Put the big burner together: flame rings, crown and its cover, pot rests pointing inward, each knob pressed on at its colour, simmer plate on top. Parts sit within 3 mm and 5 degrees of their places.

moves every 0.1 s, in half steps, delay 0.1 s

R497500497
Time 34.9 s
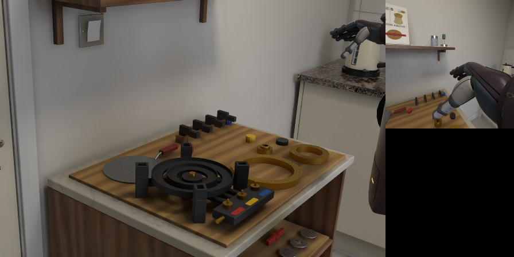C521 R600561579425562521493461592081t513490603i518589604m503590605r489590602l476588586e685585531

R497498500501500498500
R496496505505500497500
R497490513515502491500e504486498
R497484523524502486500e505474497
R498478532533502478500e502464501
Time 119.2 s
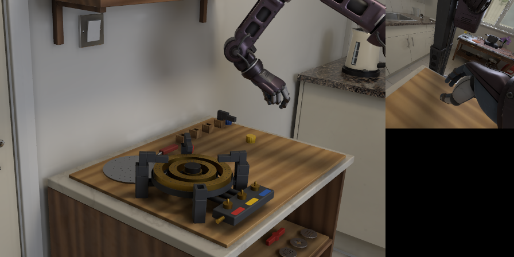C521 R567609603524591535585498448025t513521605i520558605m505558606r492533555l483532550e576520594

R457514601502434501500e479526478
R457516601502434501500e485526493
R458518600502436501500
R457522601500436503500
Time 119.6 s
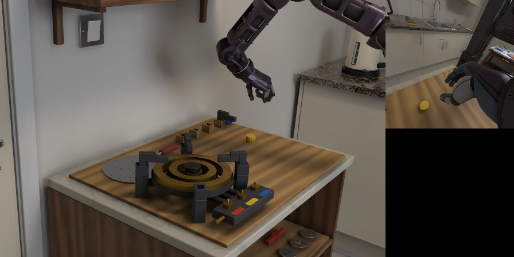C521 R557613626504591542600498496025t513521605i520558605m505558606r492533555l483532550e573525591

R458526600500436503500
R457530601500434503500
R460534598500434503500
R459538596500436503500
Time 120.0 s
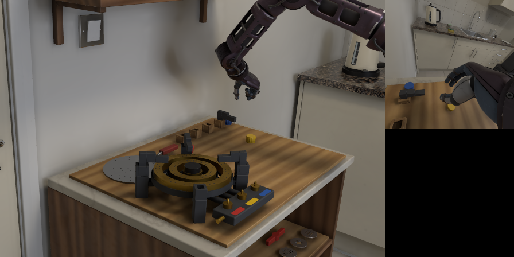C521 R547618647485591539592499539025t513521605i520558605m505558606r492533555l483532550e572530596

R463542588500438503500
R467546579502442501500
R478540557502456501500
R487530536499470502500
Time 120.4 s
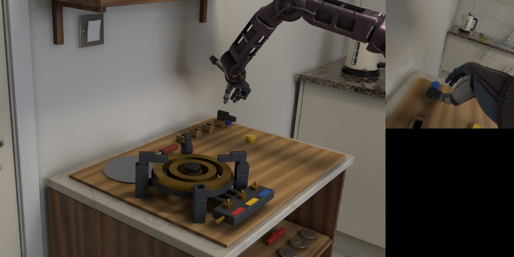C521 R539627664470591529569499572025t513521605i520558605m505558606r492533555l483532550e572538603

R493518518499484502500
R498508506502492501500
R500502500502496501500
hold
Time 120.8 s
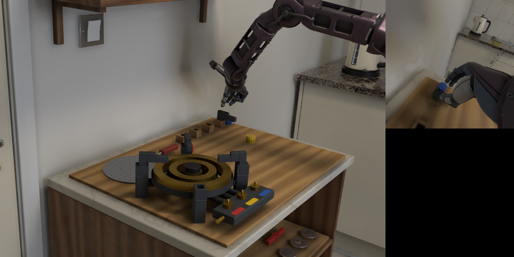C521 R537631667467591526561500579025t513521605i520558605m505558606r492533555l483532550e573543605

hold
hold
R503520497500502500500
R501540496t500507500i500495500m500494500
R503548497500502500500
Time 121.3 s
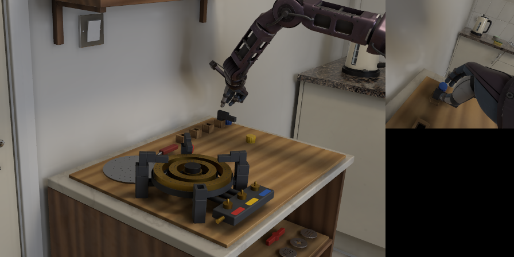C521 R537632667466591526561500579025t513521605i520558605m505558606r492533555l483532550e573544606

R501542498t500507500i500495500m500494500
R501524498t500506500i500495500m500494500
Ri500495500m500494500
R503500497t500501499i500495500m500499499
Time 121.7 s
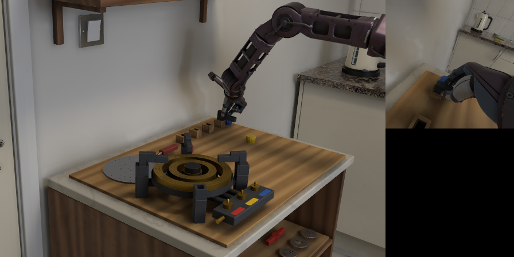C521 R537640667467591526562500579012t513527605i520552605m505552606r492533555l483532550e573551609

Rt500508497i500498499m500497498
Rt501517495i499496498m499493497r500501498l500501499
Rt502523491i498492496m499490495r500500497l500500498
Rt502524491i498490497m499488495
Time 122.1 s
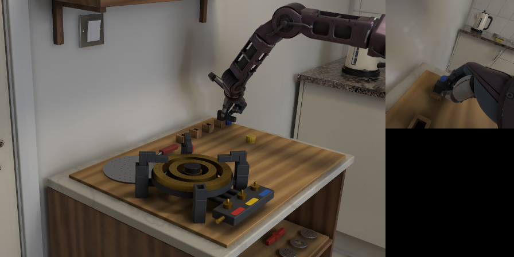C521 R537641667467591526562500579010t513528605i520550605m505550606r492534555l483533550e573551609

R503488497t502522491i498489496r500500498l500500498
R503470497r500500498l501500498
R502454494500498500500m500488494r500500498
R500446487502494501500r500500498l500500498
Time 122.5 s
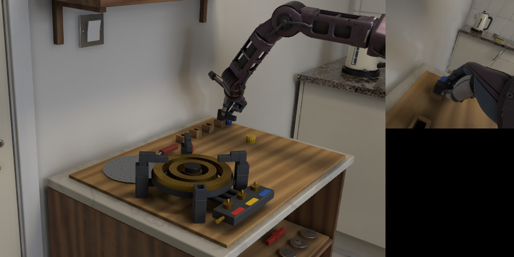C521 R537639667467591526562500579009t513529605i520550605m505550606r492534552l482533547e573549608

R498446470502484501500
R492450443500472500500r499500498l500500498
R488456419500462500500e479446417
R487462405501456498500e475460393
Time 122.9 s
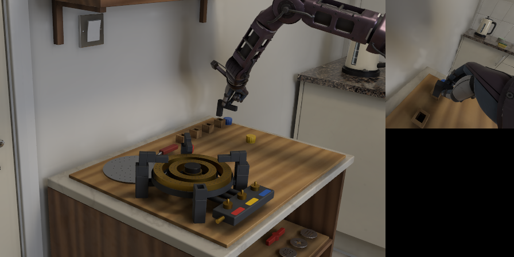C521 R537630663464590523555500583009t513529605i520550605m506550606r492534550l482533545e571538600

R489470396501454498500i498490496r500501499l500501499e485464406
R491478396498456499500e508452461
R489480396497454500500e525442504
R485480393499450502500e527448514
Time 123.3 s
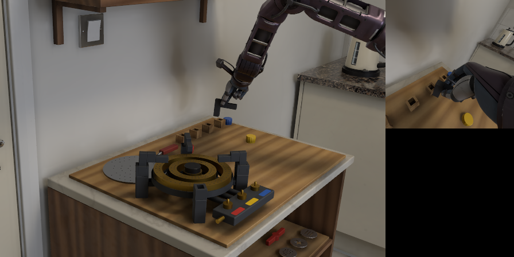C521 R533623644460591513528499596009t513529605i520550605m506550606r492534548l482533544e569528583

R482480385500448500500
R479482376500444500500r500501499l500501499
R480482374500444500500
R481484377500444500500
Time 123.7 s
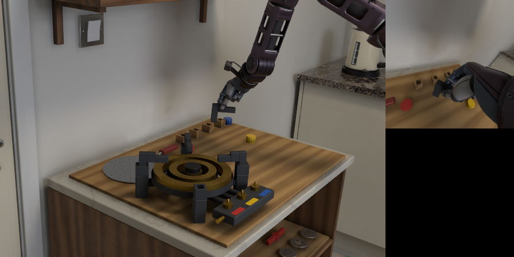C521 R530619621458591497494500600009t513529605i519550605m506550606r492534548l482534543e574519584

R481486377500444500500e512490523
R479490376500444500500e509500533
R479490376499444502500e504508534
R479492376499444502500e497510513
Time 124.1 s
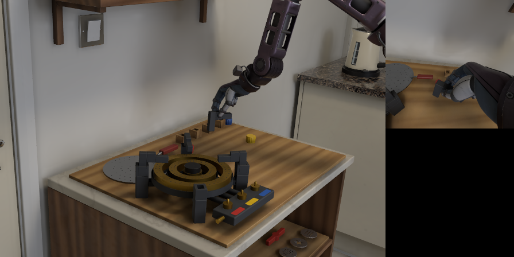C521 R525616592463591480452500588009t513529605i519550605m506550606r492535547l482535543e577516587

R478492374498444499500e492514501
R478494374500444500500e489520501
R478496374500444500500e486524499
R479498376498444499500e482534501
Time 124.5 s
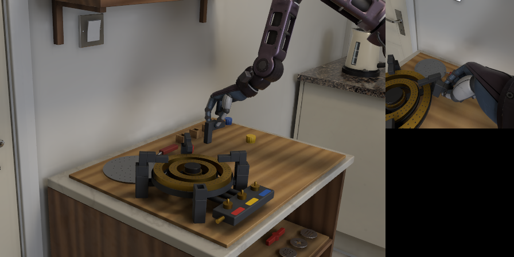C521 R521615566473591468422499563009t513529605i519550605m506550606r492535547l482535543e575518588

R479498376498444499500e478540498
R479500376498446499500e477544494
R478502374500444500500e473548479
R477506379500446500500e473544463
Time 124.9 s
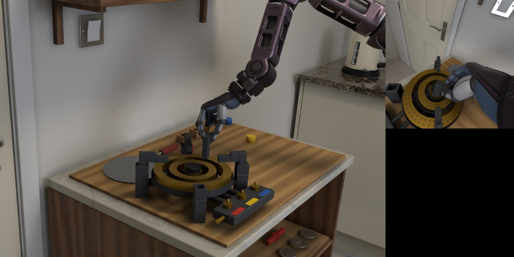C521 R517615541488591460404500529009t513529605i519550605m506550606r492535547l482535543e571524586

R479508386497448500500e476540447
R484508408497458500500e481532447
R490508433497470500500e487526459
R494504462500482500500e490520477
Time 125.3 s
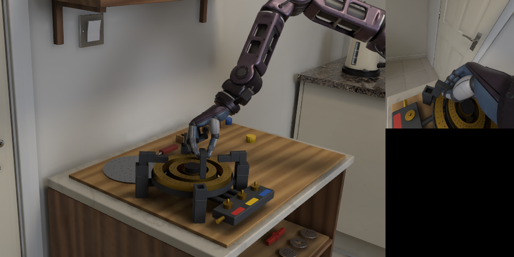C521 R514617520501591458400500498009t513529605i519550605m506550606r492535547l482535543e567531576

R500502484e495514493
Re497508500
R503498500497500500500
hold
